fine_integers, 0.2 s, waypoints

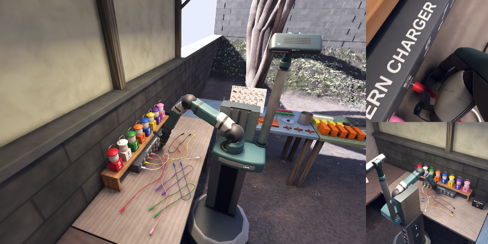R -10 -594 780, 55 -32 -77, -82 -8 -56, 1, tips 18 35 106, 18 57 108, 6 46 62. Base. Camera 977 41 1752, -80 -32 -51, -38 92 2
-1014,-59405,77960,-19573,19959,-9772,76,1789,3545,10594,1843,5683,10780,640,4559,6212,0,0,0

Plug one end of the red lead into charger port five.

-931,-59752,78099,-19578,19928,-9792,0,2142,5545,9343,2347,3733,9430,640,4459,6312,-7,0,2
